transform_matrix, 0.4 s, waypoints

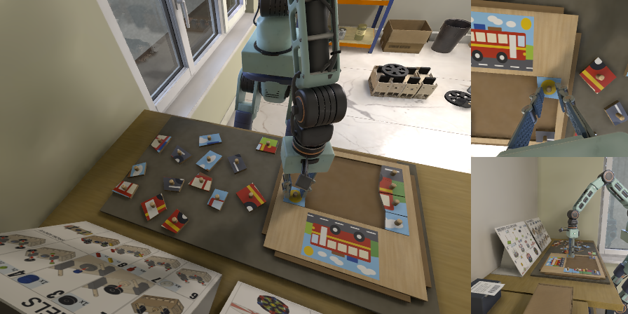R 509 173 50, 1 1 -100, 32 -95 0, 31. Base. Camera 825 151 576, -57 -25 -78, -32 94 -7
matrix: 0.947 0.321 0.006 0.509 0.321 -0.947 0.006 0.173 0.007 -0.004 -1.000 0.050; gripper: 0.031
base: 0.000 0.000 0.000

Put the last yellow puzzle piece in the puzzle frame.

matrix: 0.958 0.287 0.006 0.505 0.287 -0.958 0.006 0.169 0.007 -0.004 -1.000 0.068
